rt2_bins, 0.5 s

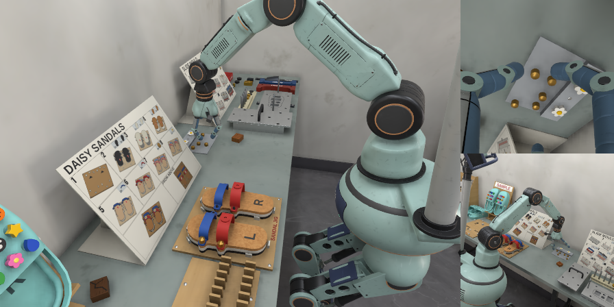R 526 -171 68, 4 -5 -100, 100 -3 4, 91, tips 0 -25 147, 21 13 146, -96 56 128. Base. Camera 201 724 587, 21 -81 -54, -97 -24 -1

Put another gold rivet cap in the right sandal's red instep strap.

0 142 99 103 127 128 135 90 128 128 128 128 128 128 128 128 128 128 128 128
